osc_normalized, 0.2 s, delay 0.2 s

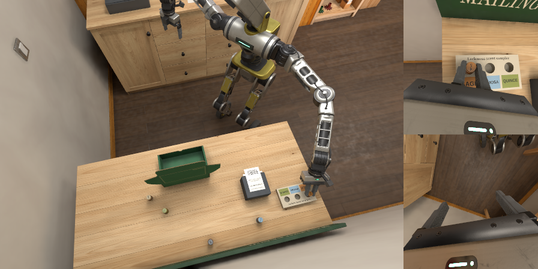R 268 -401 265, 0 0 -100, 0 100 0, 110. L 512 712 49, 46 38 -80, 63 -78 0, 21. Base. Camera 968 456 1132, -31 -30 -90, -64 77 -4

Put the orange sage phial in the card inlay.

[0.000, 0.000, 0.000, 0.000, 0.000, 0.000, -1.00, 0.001, 0.001, 0.001, -0.007, 0.003, 0.000, 0.34, 0.000, 0.000, 0.000]
